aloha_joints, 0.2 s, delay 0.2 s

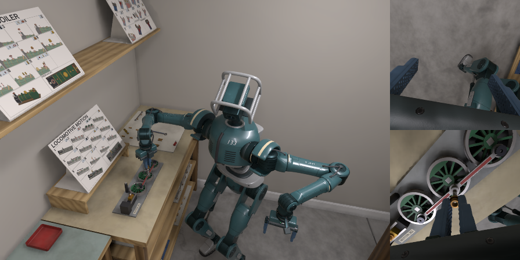R joints 74 70 -64 120 -89 102 -43, 377 -307 110, 0 0 -100, -100 -4 0, 12. L joints 90 122 -101 141 -98 84 -135, 189 420 33, 0 0 -100, 42 -91 0, 110. Torso joints 357. Base. Camera 1050 703 1107, -61 -59 -54, -71 71 2
[1.574, 2.130, -1.755, 2.467, -1.713, 1.458, -2.361, 1.00, 1.284, 1.224, -1.115, 2.098, -1.560, 1.782, -0.754, 0.11, 0.357, 0.000, 0.000, 0.000]

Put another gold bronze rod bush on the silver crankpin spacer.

[1.574, 2.130, -1.755, 2.467, -1.713, 1.458, -2.361, 1.00, 1.274, 1.226, -1.120, 2.099, -1.570, 1.772, -0.756, 0.00, 0.357, 0.000, 0.000, 0.000]
